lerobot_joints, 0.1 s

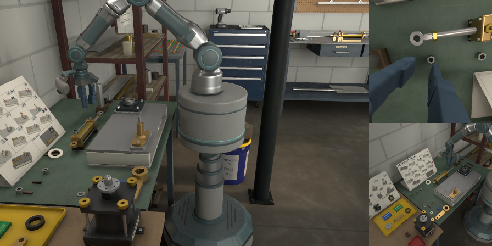R joints -14 42 94 -1 44 37, 603 137 910, -1 -1 -100, 38 92 -2, 28. Torso joints 207. Base. Camera -32 1458 1441, 11 -91 -41, -99 -12 0
{"j1.pos": -13.7, "j2.pos": 42.4, "j3.pos": 94.2, "j4.pos": -0.8, "j5.pos": 44.1, "j6.pos": 36.6, "grip.pos": 31, "t1.pos": 206.7, "forward.pos": 0.0, "left.pos": 0.0, "turn_left.pos": 0.0}

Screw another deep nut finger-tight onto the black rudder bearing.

{"j1.pos": -14.7, "j2.pos": 46.0, "j3.pos": 94.2, "j4.pos": -0.5, "j5.pos": 40.0, "j6.pos": 21.3, "grip.pos": 31, "t1.pos": 206.7, "forward.pos": 0.1, "left.pos": 0.0, "turn_left.pos": 0.0}
